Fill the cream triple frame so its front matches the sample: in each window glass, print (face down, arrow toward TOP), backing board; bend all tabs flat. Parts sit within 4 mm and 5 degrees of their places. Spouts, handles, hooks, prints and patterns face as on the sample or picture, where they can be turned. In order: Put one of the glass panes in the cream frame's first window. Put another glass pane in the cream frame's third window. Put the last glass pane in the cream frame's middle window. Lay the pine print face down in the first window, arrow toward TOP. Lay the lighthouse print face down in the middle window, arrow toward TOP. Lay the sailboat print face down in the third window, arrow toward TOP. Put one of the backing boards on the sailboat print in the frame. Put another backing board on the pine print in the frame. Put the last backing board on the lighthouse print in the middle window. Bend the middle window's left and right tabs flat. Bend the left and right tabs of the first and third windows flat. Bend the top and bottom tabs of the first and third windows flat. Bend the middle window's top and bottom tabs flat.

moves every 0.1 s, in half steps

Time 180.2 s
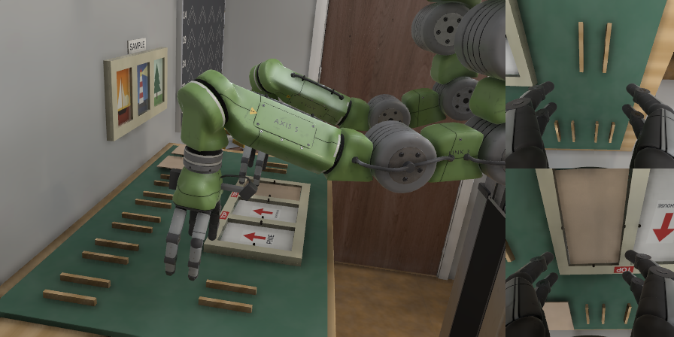C520 R504607524492600502483501401106t518439647i518561647m482561647r482439647e585562517 L479601411493600501485500401107t518562647i518439647m482438647r482562647e558555415

R481498541498500499500 L500500484
R476498552 L500498492
R474498561501500498500 L501498496
R467498572
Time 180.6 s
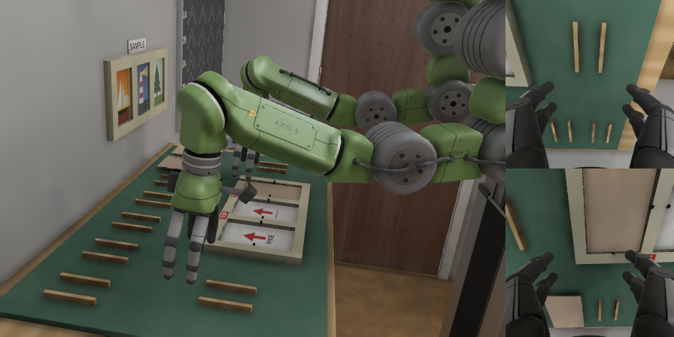C520 R499607534494600501483500401106t518439647i518561647m482561647r482439647e578561520 L478601409493600501485500401107t518562647i518439647m482438647r482562647e558555415

R462498583500500500500 L502498501
R459496593500500500500
R456496598501500498500
R453496601
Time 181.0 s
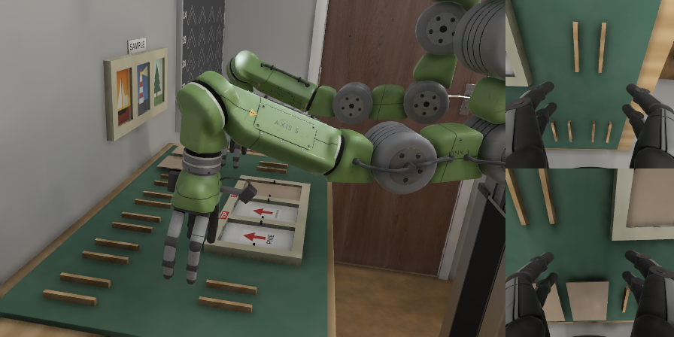C520 R489607555496600500483500401106t518439647i518561647m482561647r482439647e566557529 L478601409493600501485500401107t518562647i518439647m482438647r482562647e558555415

R453496601500500500500
R457496594
R461496587502500501500
R466498576
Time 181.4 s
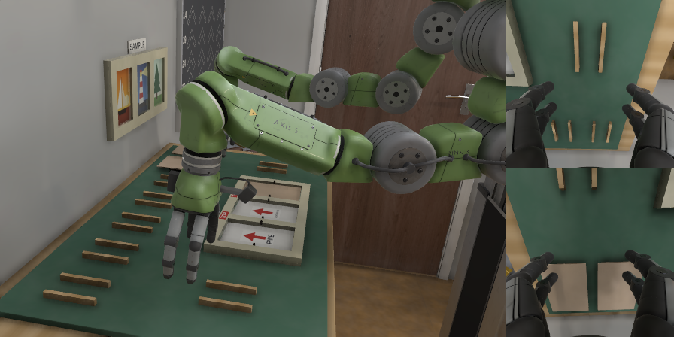C520 R480606575497600500483499401106t518439647i518561647m482561647r482439647e553550540 L478601409493600501485500401107t518562647i518439647m482438647r482562647e558555415

R470498567502500501500
R475502555
R478506544502500501500
R483510533
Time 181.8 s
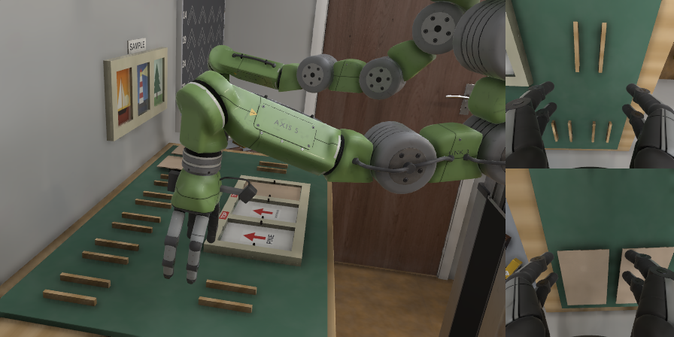C520 R475608587498600500484500401106t518439647i518561647m482561647r482439647e545543549 L478600409493600501485500401107t518562647i518439647m482438647r482562647e558555415

R488510522
R495508513
R498506506
hold
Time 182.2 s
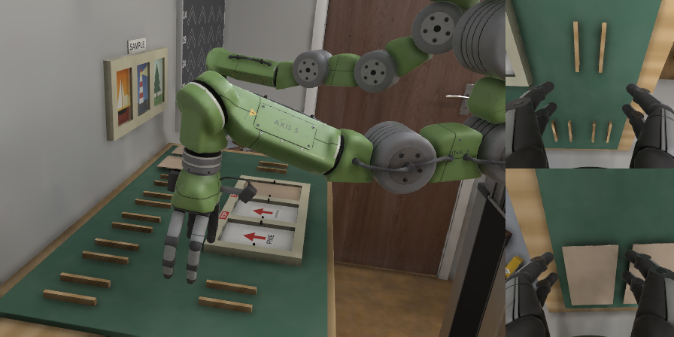C520 R473610590497600500484500401106t518439647i518561647m482561647r482439647e542540552 L478601409493600501485500401107t518562647i518439647m482438647r482562647e558555415

R505500497500500500500
hold
R502498499
hold
hold
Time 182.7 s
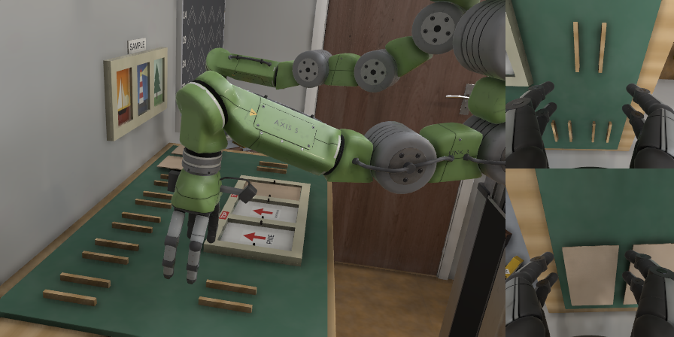C520 R473610589498600500484500401106t518439647i518561647m482561647r482439647e542540552 L478601409493600501485500401107t518562647i518439647m482438647r482562647e558555415

hold
hold
R503496497
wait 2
R505498497
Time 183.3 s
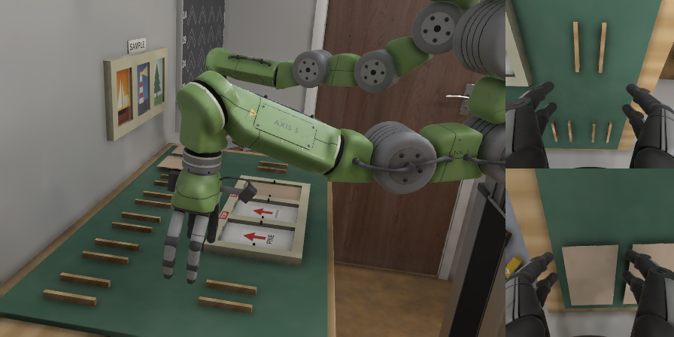C520 R473610589498600500484500401106t518439647i518561647m482561647r482439647e542540552 L478601409493600501485500401107t518562647i518439647m482438647r482562647e558555415

hold
hold
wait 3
R502502499
R503508497
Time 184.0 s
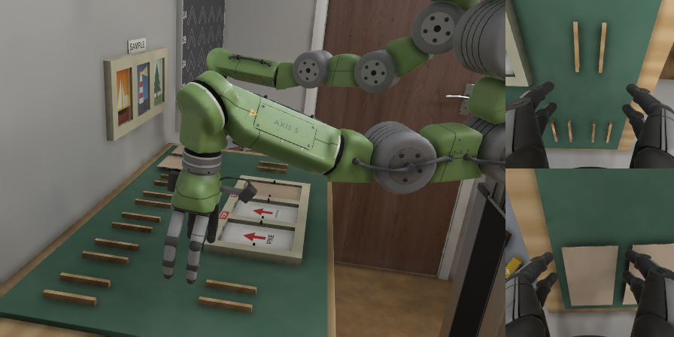C520 R473610589498600500484500401106t518439647i518561647m482561647r482439647e542541551 L478601409493600501485500401107t518562647i518439647m482438647r482562647e558555415

R503514497500498500500
R503518497
R502520499
R502522499
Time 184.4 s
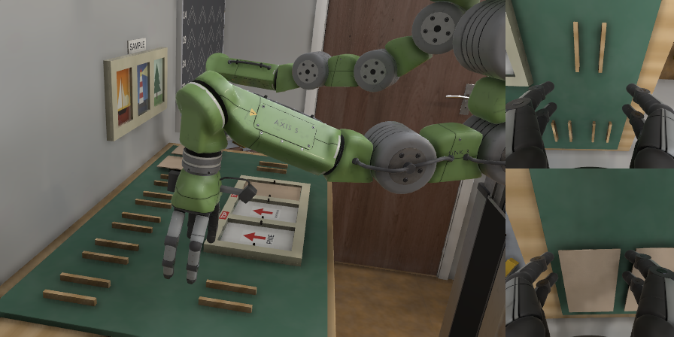C520 R473614589498600500485500401106t518439647i518561647m482561647r482439647e542542552 L478601409493600501485500401107t518562647i518439647m482438647r482562647e558555415

R502516499
R502510499
hold
hold
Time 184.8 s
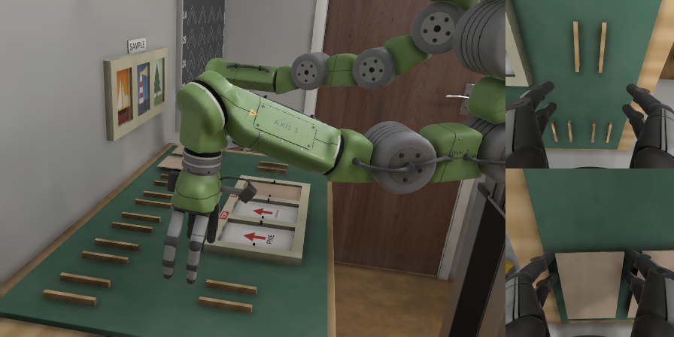C520 R473617589498600500484500401106t518439647i518561647m482561647r482439647e541542552 L478601409493600501485500401107t518562647i518439647m482438647r482562647e558555415

Rt500503500i500497500m500497500r500502500
R503498497t500505500i500495500m500495500r500505500
Ri500495500m500495500
Rt500503500i500495500m500495500r500505500
Rt500498500i500499500m500499500r500501500
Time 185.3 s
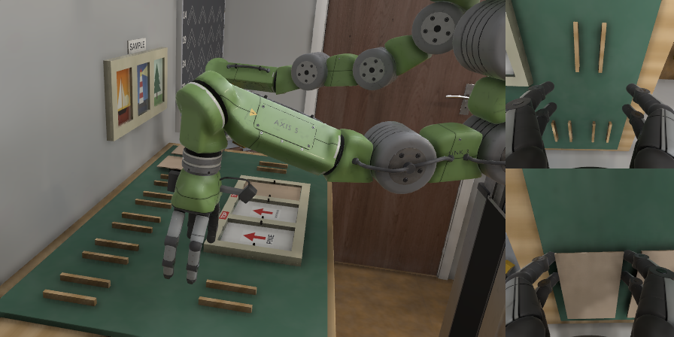C520 R473617589498600500484500401099t518442647i518556646m482557646r482443646e541542552 L478601409493600501485500401107t518562647i518439647m482438647r482562647e558555415

Rt500502501i500494501m500494501r500506501
Rt500504501i500493501m500493501r500508501
R504492499t500504500i500493501m500493501
R504484499
R503470497
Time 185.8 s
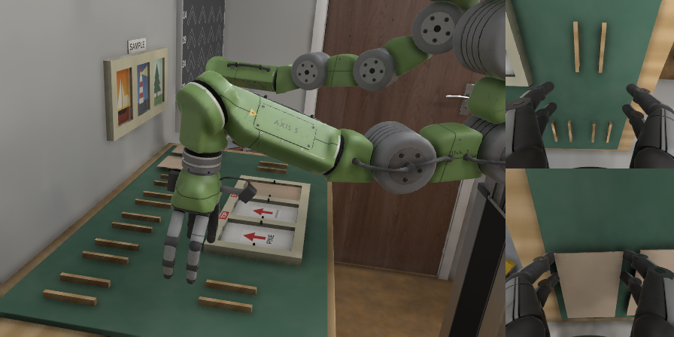C520 R473615589498600500485500401097t518443647i518555647m482555647r482443647e542542552 L478601409493600501485500401107t518562647i518439647m482438647r482562647e558555415

R503462497
R502466499
R504478499
hold
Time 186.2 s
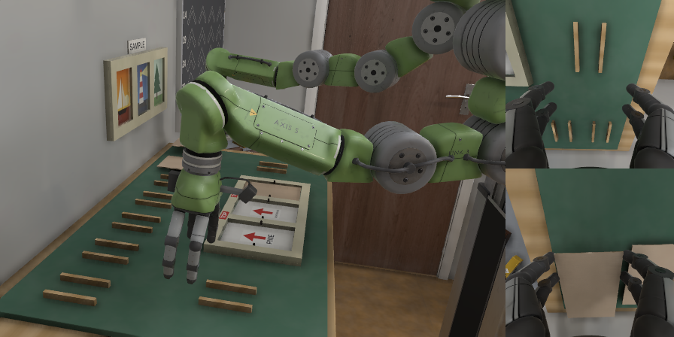C520 R473609589497600500485500401097t518443647i518555647m482555647r482443647e542540551 L478601409493600501485500401107t518562647i518439647m482438647r482562647e558555415

hold
hold
hold
R503492497
R503486497
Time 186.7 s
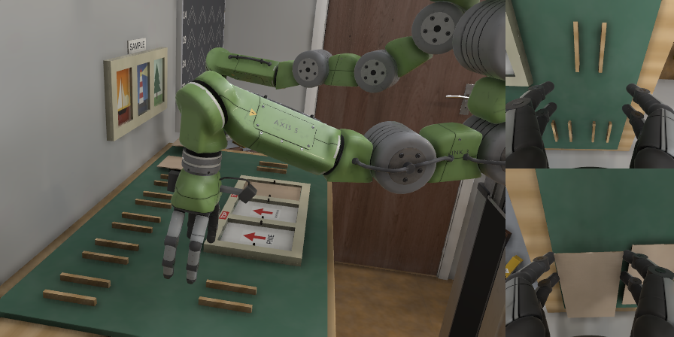C520 R473609589498600500484500401097t518443647i518555647m482555647r482443647e542540551 L478601409493600501485500401107t518562647i518439647m482438647r482562647e558555415

R506480491
R508476486
R510480476
R513488466
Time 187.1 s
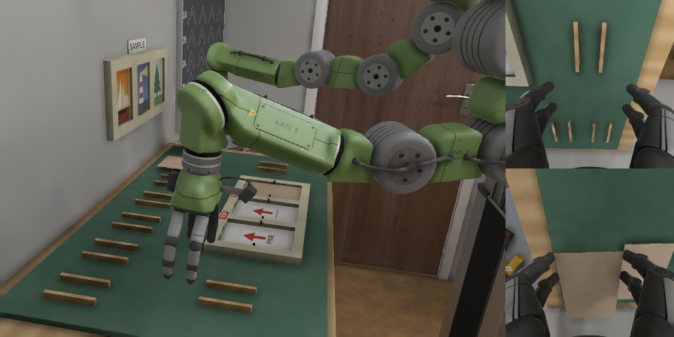C520 R474605586498600500484500401097t518443647i518555647m482555647r482443647e544541549 L478600409493600501485500401107t518562647i518439647m482438647r482562647e558555415

R518496455
R522498446
R527498435501500498500
R530498423
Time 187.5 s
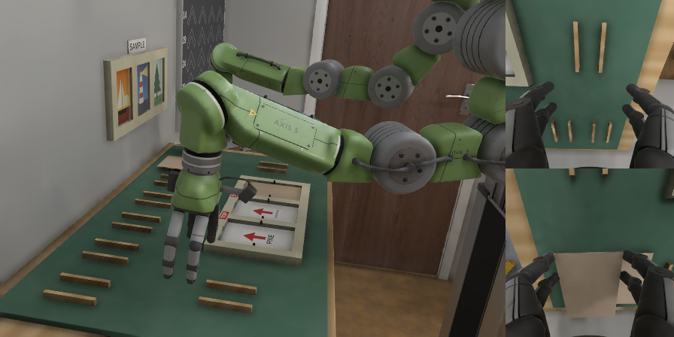C520 R478605575498600501484500401097t518443647i518555647m482555647r482443647e550546542 L478601409493600501485500401107t518562647i518439647m482438647r482562647e558555415

R535498412499500498500
R538500402
R540500397499500498500
R541500393
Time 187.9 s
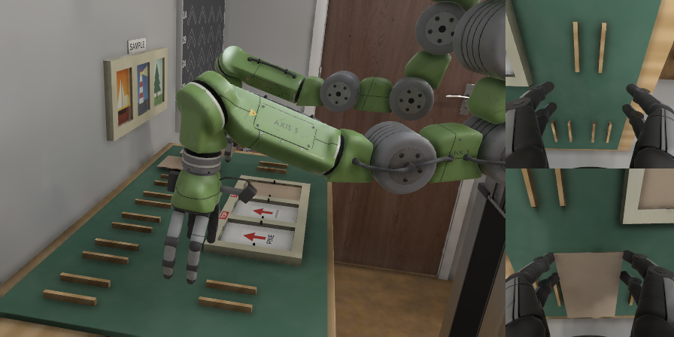C520 R485605555498600501484501401097t518443647i518555647m482555647r482443647e559552531 L478601409493600501485500401107t518562647i518439647m482438647r482562647e558555415

R541500391497500495500
R541500391
R541500391
R543502391499500498500
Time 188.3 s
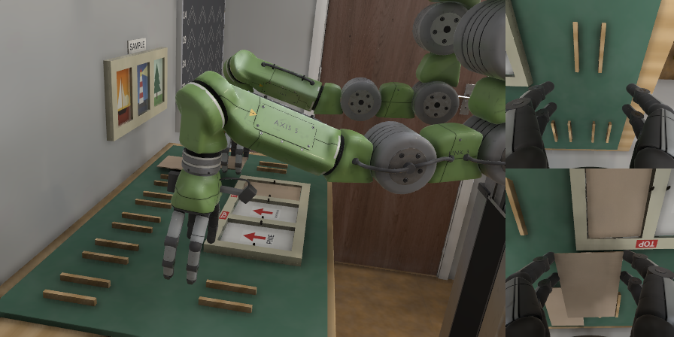C520 R493605532500600500484500401097t518443647i518555647m482555647r482443647e569553521 L478601409493600501485500401107t518562647i518439647m482438647r482562647e558555415

R543502391
R541500391499500498500
R541500391497502497500
R541502391
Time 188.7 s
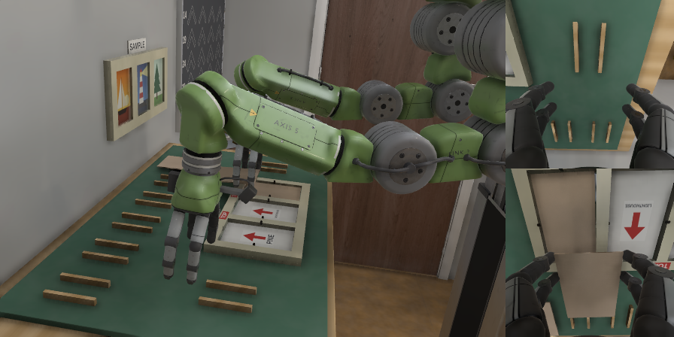C520 R502605509501600500484500401097t518443647i518555647m482555647r482443647e578553514 L478601409493600501485500401107t518562647i518439647m482438647r482562647e558555415

R541502391499500498500
R541500393499500496500
R541500393
R540502395497500497500
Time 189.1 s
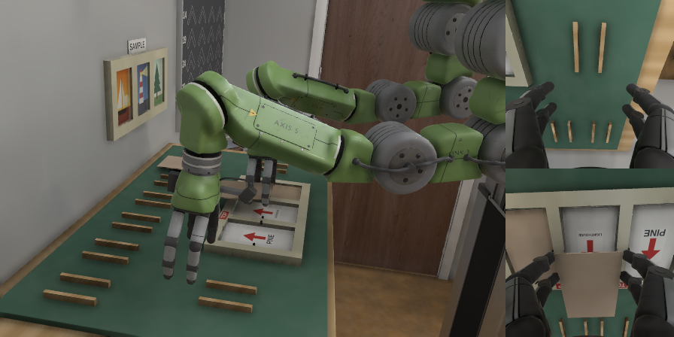C520 R510605486503600500483501401097t518443647i518555647m482555647r482443647e582551508 L478601409493600501485500401107t518562647i518439647m482438647r482562647e558555415

R538502402
R534500410
R531500421
R528500433499500498500
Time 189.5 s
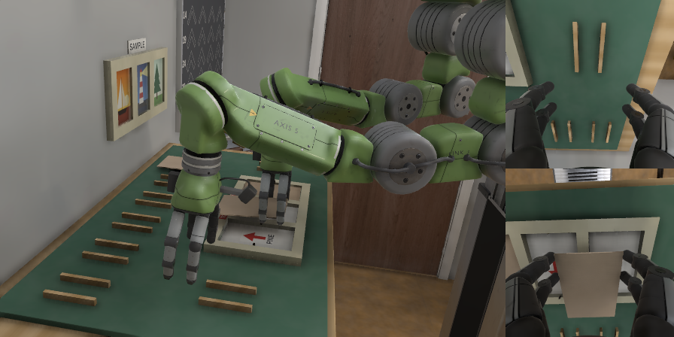C520 R517605467503600500483500401097t518443647i518555647m482555647r482443647e583550503 L478601409493600501485500401107t518562647i518439647m482438647r482562647e558555415

R522502446
R518504455497500497500
R515508467497500495500
R510508478497500495500
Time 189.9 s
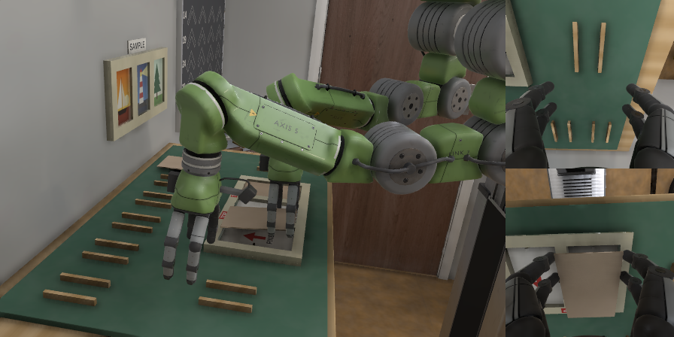C520 R521607456506600499483500401097t518443647i518555647m482555647r482443647e582549499 L478601409493600501485500401107t518562647i518439647m482438647r482562647e558555415

R505508489499500496500
R503506497499500498500
hold
hold
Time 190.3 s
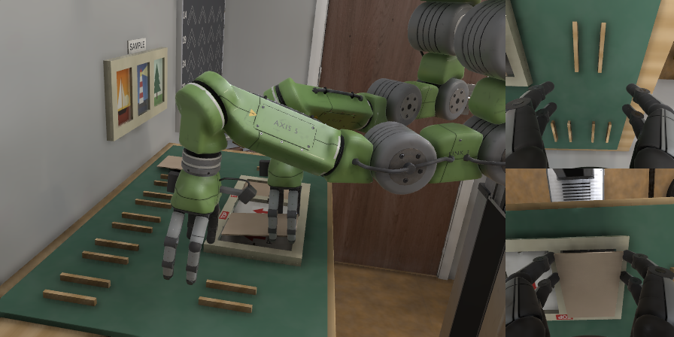C520 R521608455508600498483500401097t518443647i518555647m482555647r482443647e581549498 L478601409493600501485500401107t518562647i518439647m482438647r482562647e558555415

hold
R504500501
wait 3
R501498502
hold
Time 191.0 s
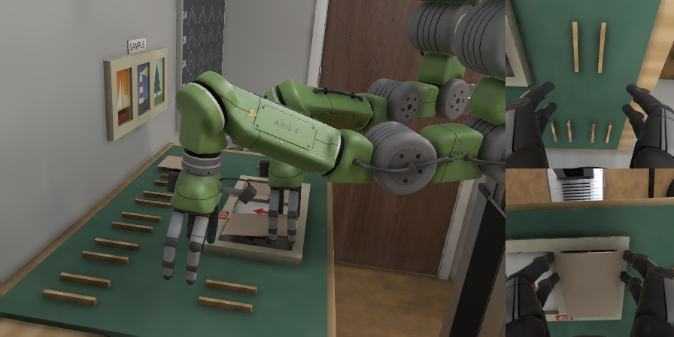C520 R521608455508600498483499401097t518443647i518555647m482555647r482443647e581550498 L478601409493600501485500401107t518562647i518439647m482438647r482562647e558555415

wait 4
R501500504
hold
hold
hold
R501502502502500499500
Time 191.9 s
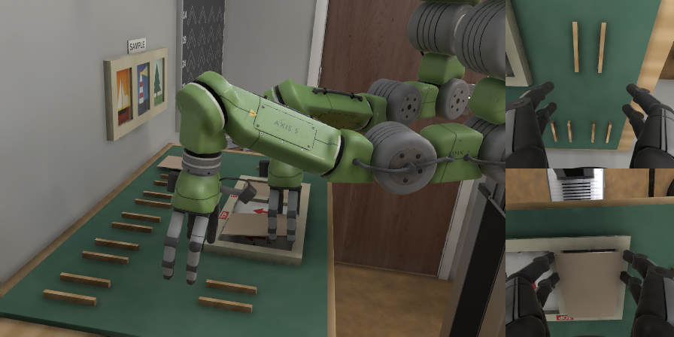C520 R521608455508600498483499401097t518443647i518555647m482555647r482443647e581550498 L478601409493600501485500401107t518562647i518439647m482438647r482562647e558555415

R499506504505500497500
R497508503505500497500e486510490 Le498498499
R496508501505500497500e487514493 Le498496499
R497510503
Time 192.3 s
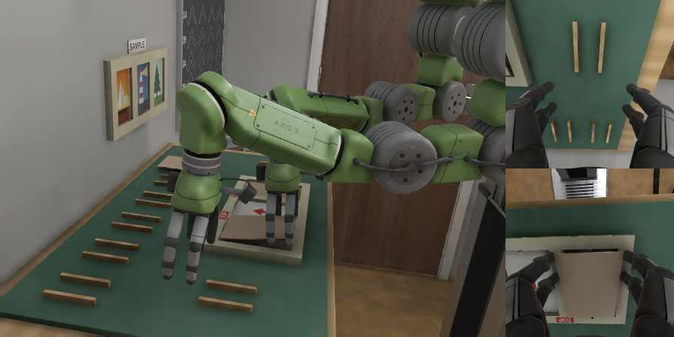C520 R520610455511599502483503401097t518443647i518555647m482555647r482443647e578551497 L478601409493600501485500401107t518562647i518439647m482438647r482562647e558555415

R497510503
R499508504
R499504504
R499502502
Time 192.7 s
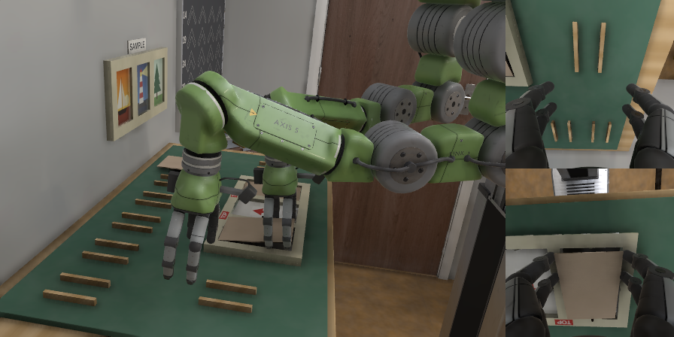C520 R519612456511599502484504401097t518443647i518555647m482555647r482443647e578552497 L478601409493600501485500401107t518562647i518439647m482438647r482562647e558555415

hold
R500502500
R501502498
hold
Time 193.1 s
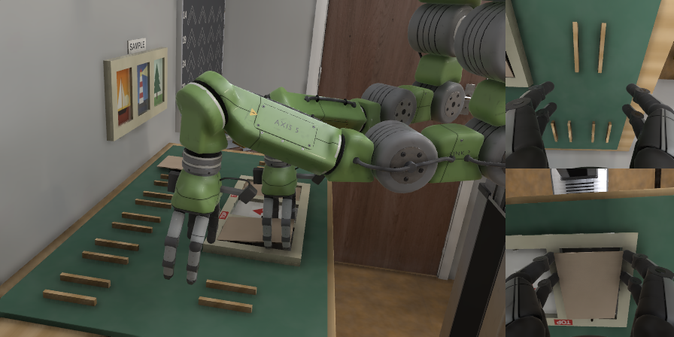C520 R519612456511599502483504401097t518443647i518555647m482555647r482443647e577552496 L478601409493600501485500401107t518562647i518439647m482438647r482562647e558555415

hold
R502502501498500501500
R504504501494500500500
R503504503494500500500
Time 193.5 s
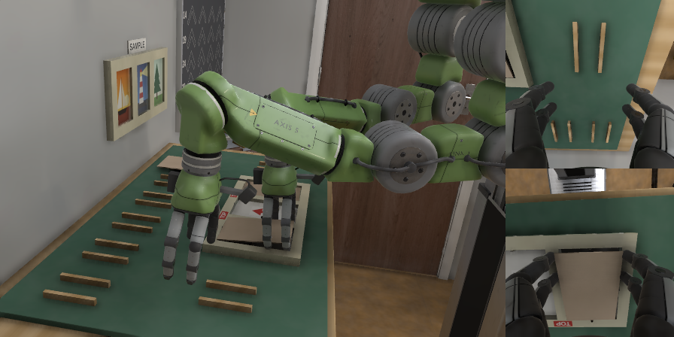C520 R519613455510600499483501402097t518443647i518555647m482555647r482443647e578553497 L478601409493600501485500401107t518562647i518439647m482438647r482562647e558555415

Rt500503501i500496501m500496501r500506501
Rt500501500i500499500m500499500r500502500
Rt500499500i500501500m500501500r500499500
Rt500498500i500501500m500501500r500498500
Rt500498500i500502500m500502500r500498500
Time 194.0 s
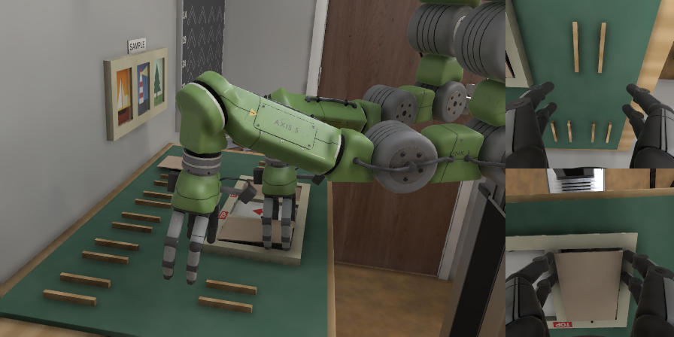C520 R519613456510600498483500401100t518441647i518557647m482556647r482441647e579553498 L478601409493600501485500401107t518562647i518439647m482438647r482562647e558555415

Rt500497500i500503500m500503500r500498500
Rm500503500r500497500
Rm500504500r500498500
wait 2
Rm500502500
R502496501
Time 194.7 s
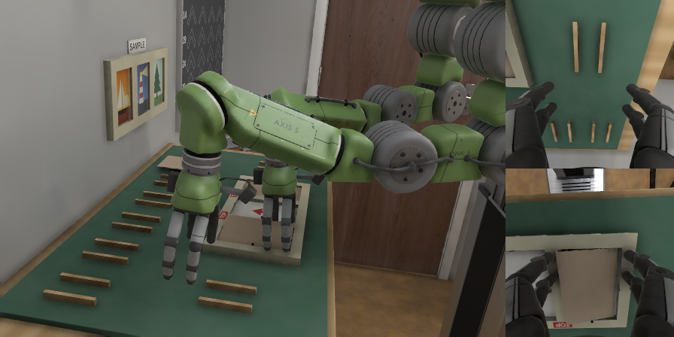C520 R519613456510600498483500401105t518438647i518559647m482560647r482439647e579553498 L478601409493600501485500401107t518562647i518439647m482438647r482562647e558555415

R502488501
R502478501i500501500
R502470501i500502500
R503474503t500501500
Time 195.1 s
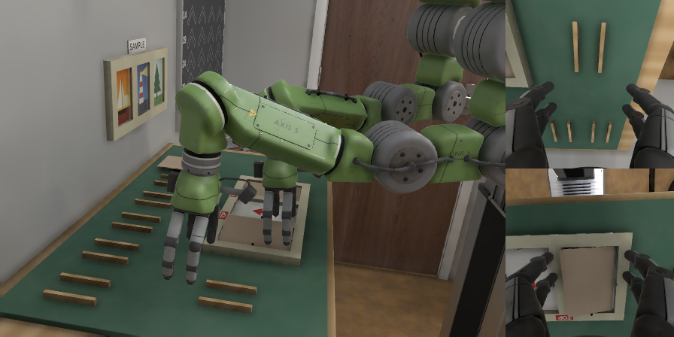C520 R519608455510600498483500401106t518438647i518560647m482561647r482439647e578551498 L478601409493600501485500401107t518562647i518439647m482438647r482562647e558555415

R501482502
hold
R502496501
hold
hold
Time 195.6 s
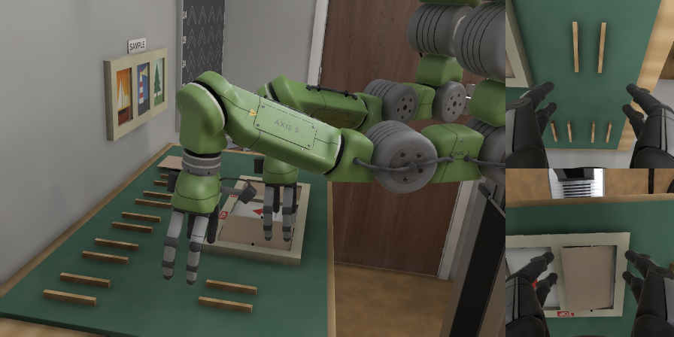C520 R519607455510599498483500401106t518439647i518561647m482561647r482439647e578550497 L478601409493600501485500401107t518562647i518439647m482438647r482562647e558555415

hold
R499502504499500504500
R495504505500500508500
R491506504503500513500
R489508503502500515500
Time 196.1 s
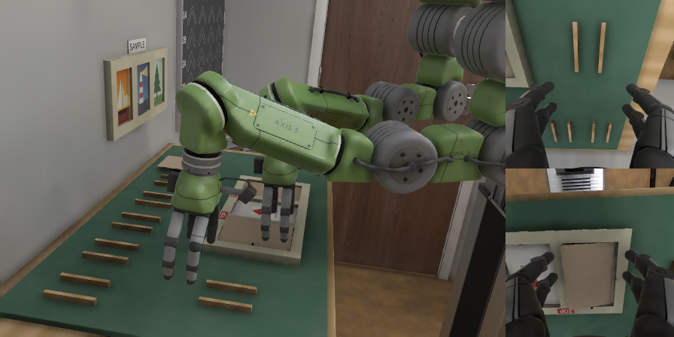C520 R517608456505600499483500401106t518439647i518561647m482561647r482439647e580552498 L478601409493600501485500401107t518562647i518439647m482438647r482562647e558555415

R493514502501500511500
R499518502
R501518502
R501518502
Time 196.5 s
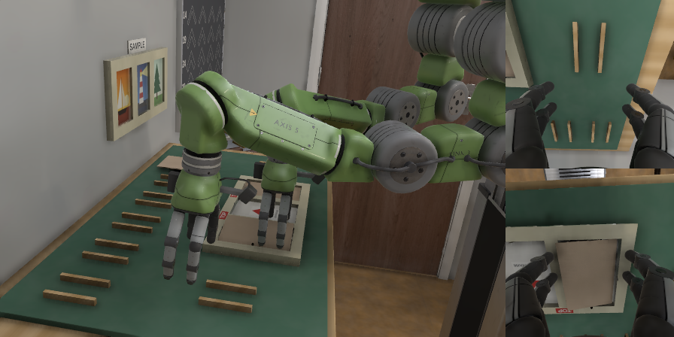C520 R516611456500600500483500401106t518439647i518561647m482561647r482439647e581554498 L478601409493600501485500401107t518562647i518439647m482438647r482562647e558555415

R502512501
R501504498
R501500496
R502498494
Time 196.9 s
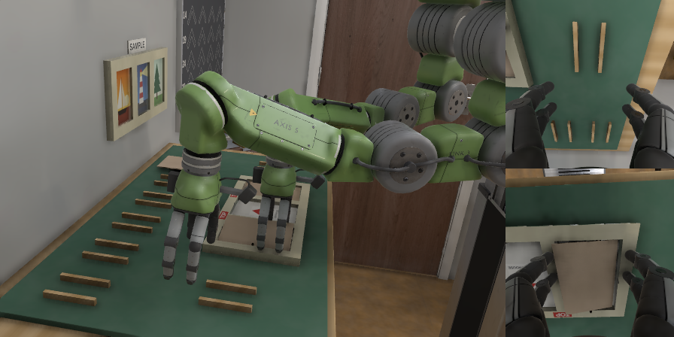C520 R516613455500600500483500401106t518439647i518561647m482561647r482439647e580555498 L478601409493600501485500401107t518562647i518439647m482438647r482562647e558555415

hold
R502494499
R502482501
R502470501
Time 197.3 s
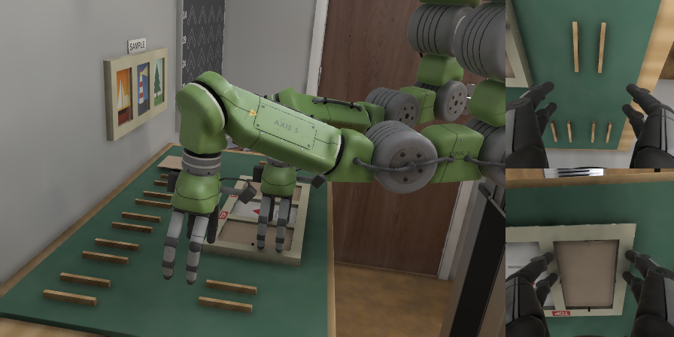C520 R516612455500600500483500401106t518439647i518561647m482561647r482439647e580554498 L478601409493600501485500401107t518562647i518439647m482438647r482562647e558555415

R502470501
R504476501
hold
R501496502
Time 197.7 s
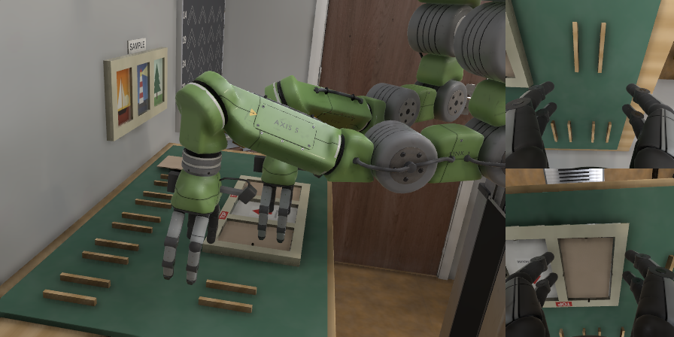C520 R516607454500600500483500401106t518439647i518561647m482561647r482439647e580552497 L478601409493600501485500401107t518562647i518439647m482438647r482562647e558555415

hold
hold
hold
R503498503
R500498506
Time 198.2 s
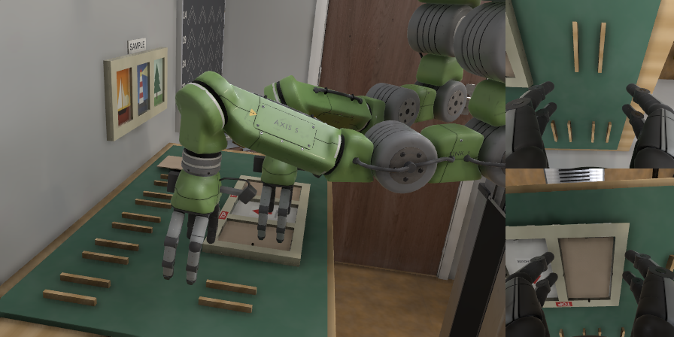C520 R516607455500600500483500401106t518439647i518561647m482561647r482439647e580552497 L478601409493600501485500401107t518562647i518439647m482438647r482562647e558555415

R496498514
R492498523
R487500534
R483500543
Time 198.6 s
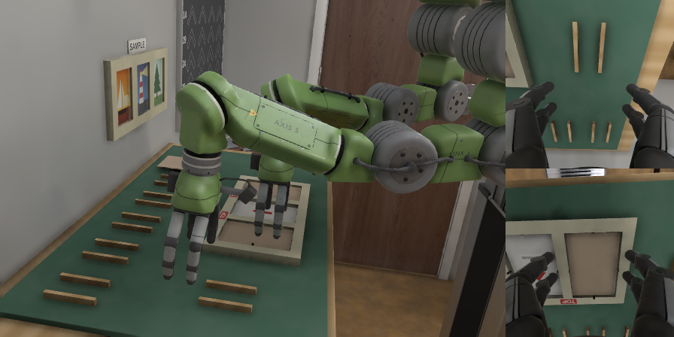C520 R514607459500600500483500401106t518439647i518561647m482561647r482439647e580552499 L478601409493600501485500401107t518562647i518439647m482438647r482562647e558555415

R478498554
R473496563
R468498574501498502500
R464500584
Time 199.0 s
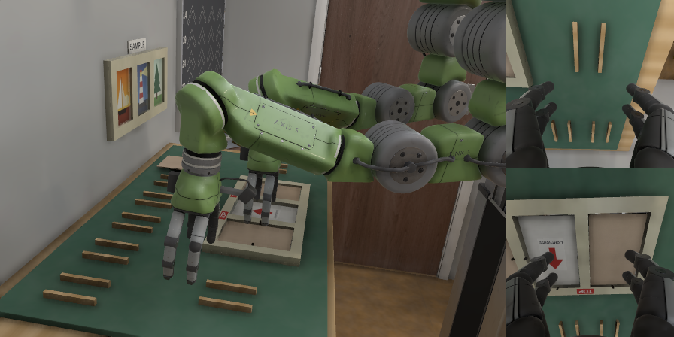C520 R508607472500600500483500401106t518439647i518561647m482561647r482439647e578553503 L478601409493600501485500401107t518562647i518439647m482438647r482562647e558555415

R461500593
R457498600
R454496604
R454498604501500502500
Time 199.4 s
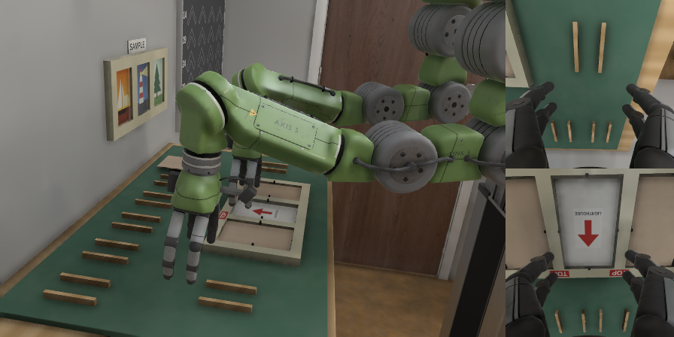C520 R498607493500600500484499401106t518439647i518561647m482561647r482439647e574553509 L478601409493600501485500401107t518562647i518439647m482438647r482562647e558555415

R452498603
R454498604
R454496606
R454496604501500502500
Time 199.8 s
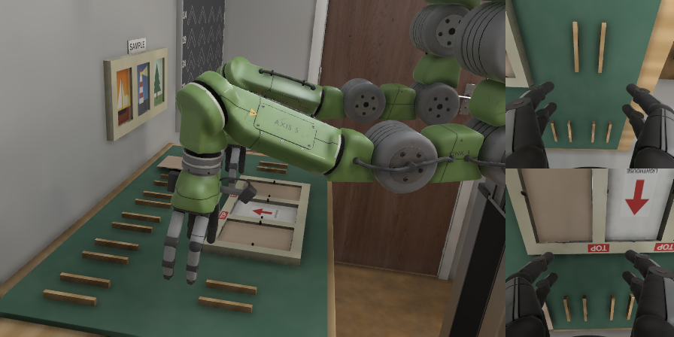C520 R488606515499600500484499401106t518439647i518561647m482561647r482439647e566553515 L478601409493600501485500401107t518562647i518439647m482438647r482562647e558555415

R452498603
R453498601
R456496596501500502500
R460496589
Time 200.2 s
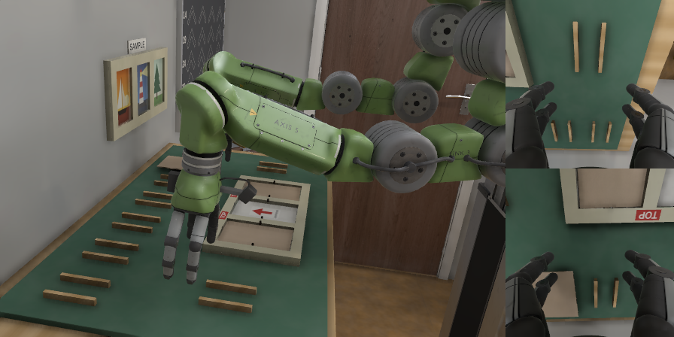C520 R478606537499600500484499401106t518439647i518561647m482561647r482439647e555550524 L478601409493600501485500401107t518562647i518439647m482438647r482562647e558555415

R465498578
R470498569
R475502557
R479506548
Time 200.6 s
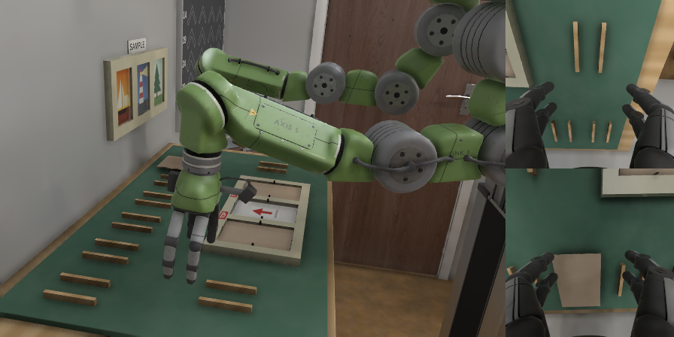C520 R472606551499600500484499401106t518439647i518561647m482561647r482439647e547546532 L478601409493600501485500401107t518562647i518439647m482438647r482562647e558555415

R485510535501500502500
R490510524
R494508515501500502500
R498506506
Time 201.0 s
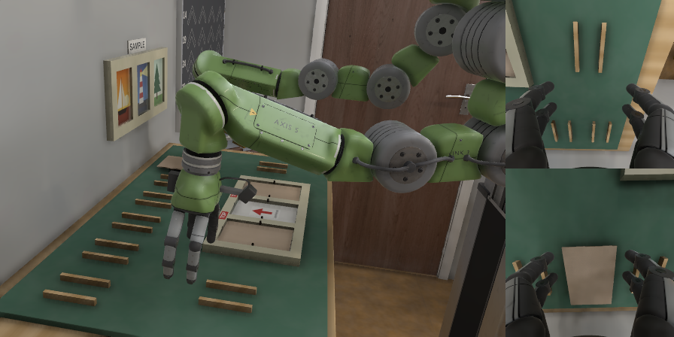C520 R468609558498600500484500401106t518439647i518561647m482561647r482439647e544545535 L478601409493600501485500401107t518562647i518439647m482438647r482562647e559555415

hold
R502500499
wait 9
R502498499
hold
hold
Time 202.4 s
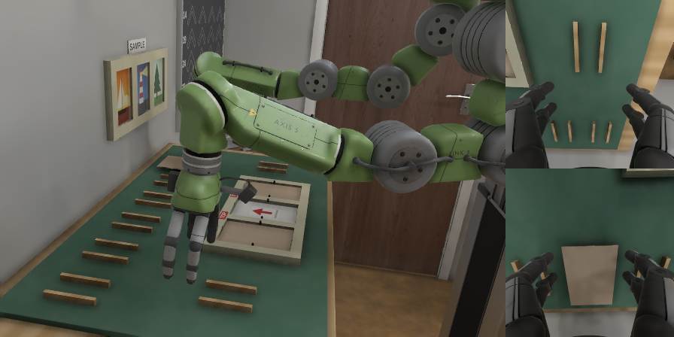C520 R468610558497600500484500401106t518439647i518561647m482561647r482439647e544545535 L478601409493600501485500401107t518562647i518439647m482438647r482562647e558555415

hold
R504502499
R505508497
R503514497
R502520499
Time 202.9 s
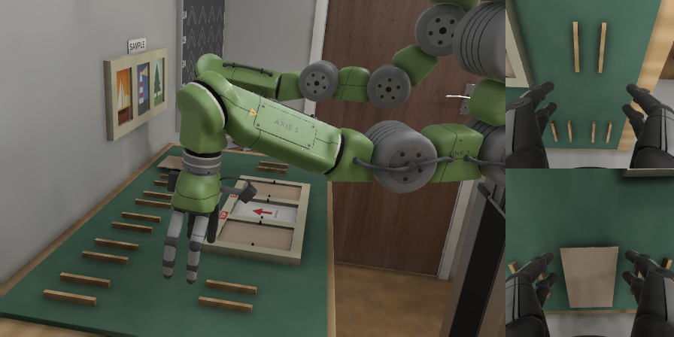C520 R468611558497600500484500401106t518439647i518561647m482561647r482439647e544546535 L478601409493600501485500401107t518562647i518439647m482438647r482562647e558555415

R502522499
R502522499
R502516499
R502510501
